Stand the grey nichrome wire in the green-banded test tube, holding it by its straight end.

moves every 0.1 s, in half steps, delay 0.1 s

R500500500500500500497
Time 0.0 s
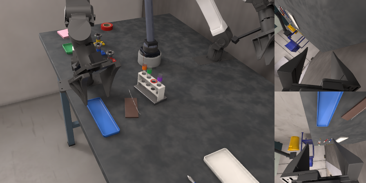C538 R478622397540572443578507563075 L626623459504558419576551540075

R500498513508508497500
R501494533518518496492
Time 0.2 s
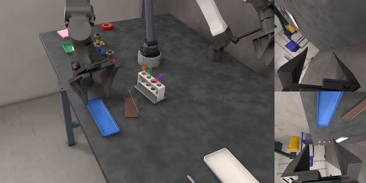C538 R478622397540572443578507563072 L626623459504558419576551540075

R509488554529530492500
R521478571536540489493
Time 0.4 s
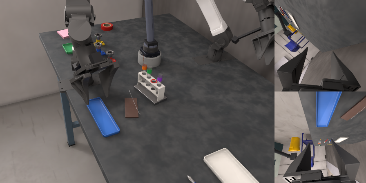C538 R479622400539574445580503560066 L626623459504558419576551540075

R538472576535546485500
R548478574531548485493
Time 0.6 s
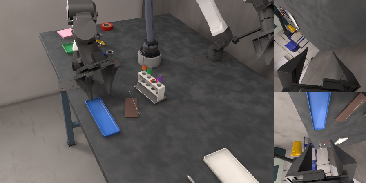C538 R481621403538576448582497557059 L626623459504558419576551540075

R551504577531550487500
R549536576531550491494
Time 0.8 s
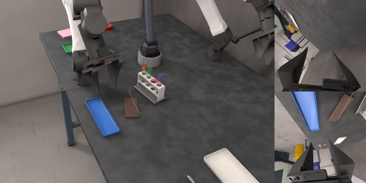C538 R487620408538578451585490551052 L626623459504558419576551540075

R548552568524550491500
R551562558519548487494
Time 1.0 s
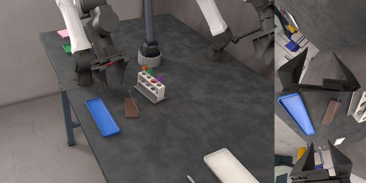C538 R492621414538580453588485545046 L626623459504558419576551540075

R544566552512546487500
R544556546505544483500
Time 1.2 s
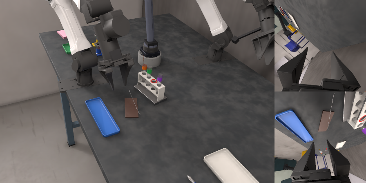C538 R495627421535584457591482538040 L626623459504558419576551540075

R536546542500538483500
R529544545500532483500
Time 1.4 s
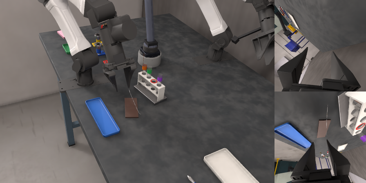C538 R498631425533584458593479532040 L626623459504558419576551540075

R518540543
R509536537500520489500
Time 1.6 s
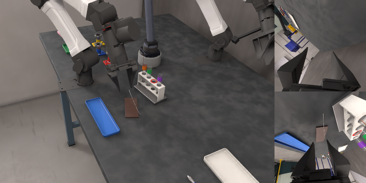C538 R500635430534584457593477528040 L626623459504558419576551540075

R505530530499514492500
R503522520498508494500
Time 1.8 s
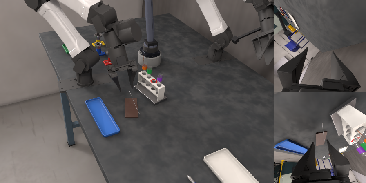C538 R501638434534584458593475526040 L626623459504558419576551540075

R502514512
R503508503
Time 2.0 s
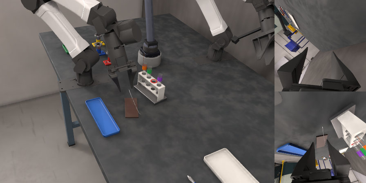C538 R501639437534584458593475526040 L626623459504558419576551540075

hold
hold
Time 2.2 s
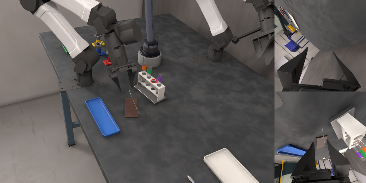C538 R501640437534584458593475525040 L626623459504558419576551540075

R505504496498504494491
R520506497498506490500
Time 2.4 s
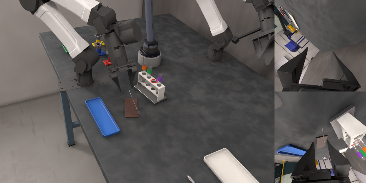C538 R501640437534584457594475525039 L626623459504558419576551540075

R535512498499510485491
R542520500498510484500
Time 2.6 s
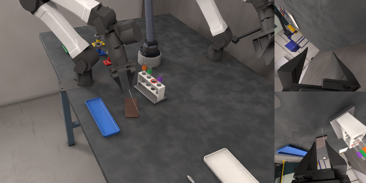C538 R502640437535583457593474524023 L626623459504558419576551540075

R539530501501510485496
R525534499
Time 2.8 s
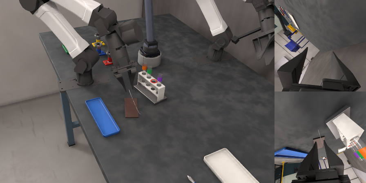C538 R504641437537582457593471524018 L626623459504558419576551540075

R515536499
R506532500500506494500
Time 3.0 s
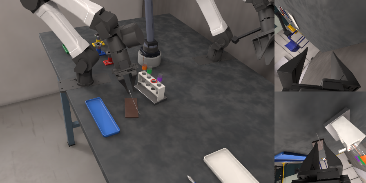C538 R506644438538582457592469522018 L626623459504558419576551540075

R503526501501504497500
R501518502
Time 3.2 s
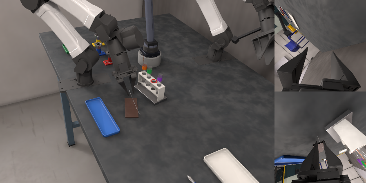C538 R506645438538582457592468521018 L626623459504558419576551540075

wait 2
R500516500499502498493
R500518500500504500482
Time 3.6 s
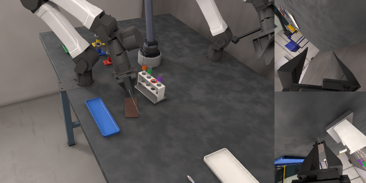C538 R506646438538582457592468521018 L626623459504558419576551540075

hold
hold
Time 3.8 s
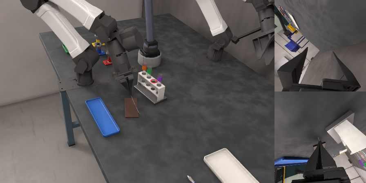C538 R506646438538582457592468521000 L626623459504558419576551540075

hold
R497510503501502502500
R492496513510500503500
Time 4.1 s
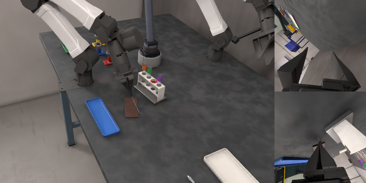C538 R506646438538582457592467521000 L626623459504558419576551540075

R486476526520500503500
R487458534535504502500
R490438538546510498500
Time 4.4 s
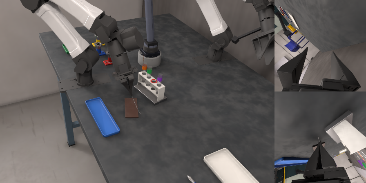C538 R506646438539582458592467521000 L626623459504558419576551540075

R498424535555516493500
R499422532559520492500
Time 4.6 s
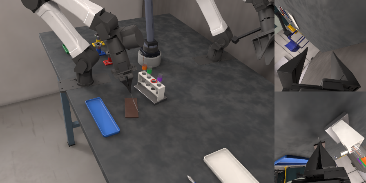C538 R505641440538586465593465515000 L626623459504558419576551540075

R499424532561522493500
R501424532563524492500
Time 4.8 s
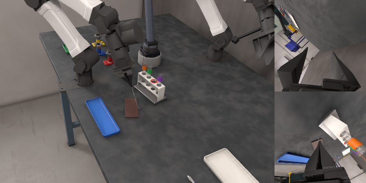C538 R506635440539588472592461506000 L626623459504558419576551540075

R503422533563524492500
R506416530562526490500
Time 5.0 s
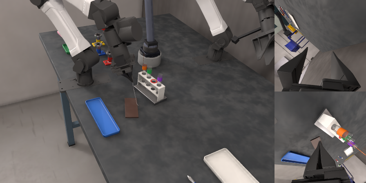C538 R506631440539589478591459498000 L626623459504558419576551540075

R508412529562526488500
R511410526562528488500
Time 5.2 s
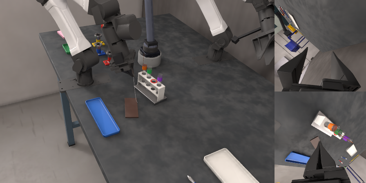C538 R507626440541590486590458487000 L626623459504558419576551540075

R515410524562528488500
R517410524564528488500
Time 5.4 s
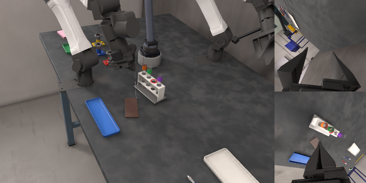C538 R508620440543590494587457476000 L626623459504558419576551540075

R517410524564528488500
R519408523563528486500
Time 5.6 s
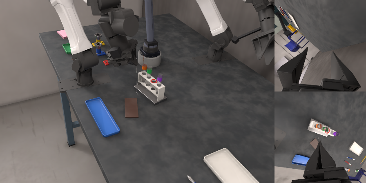C538 R509613440546589504583458463000 L626623459504558419576551540075

R521410522561528486500
R522412520561528486500
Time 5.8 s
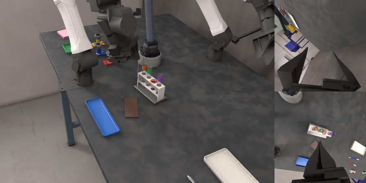C538 R510609440548587509580460455000 L626623459504558419576551540075

R525414516561530486500
R526416512561530486500
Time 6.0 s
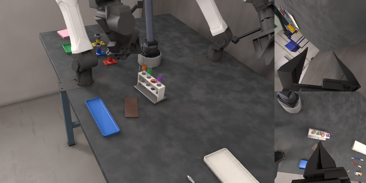C538 R511603441552584516576463446000 L626623459504558419576551540075

R527418509561530486500
R529422504560530485500
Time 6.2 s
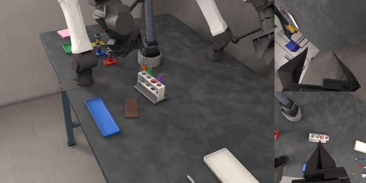C538 R513599441556580522571468438000 L626623459504558419576551540075

R530428502560532485500
R530434500560532485500
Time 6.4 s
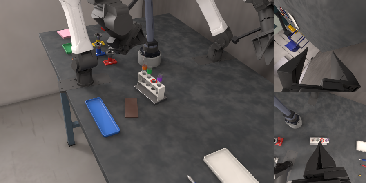C538 R515594441560575528566473430000 L626623459504558419576551540075

R525444504560530485500
R522454507558530485500
